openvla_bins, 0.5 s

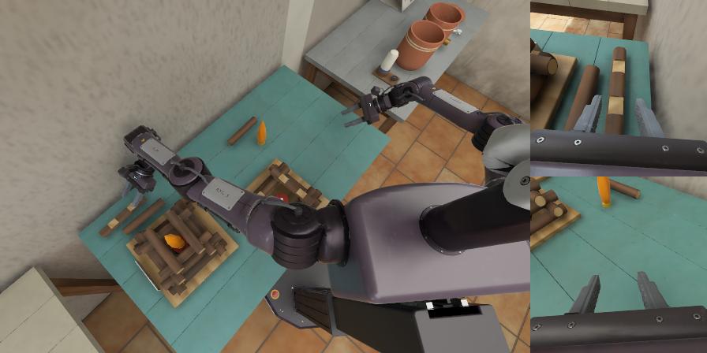R 341 -244 1042, -80 28 53, -7 -92 38, 52. L -496 82 911, -52 78 34, -77 -60 21, 46. Base. Camera 964, 5 -39 -92

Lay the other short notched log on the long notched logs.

128 128 128 128 128 128 120 110 161 150 129 128 127 94 128 128 128
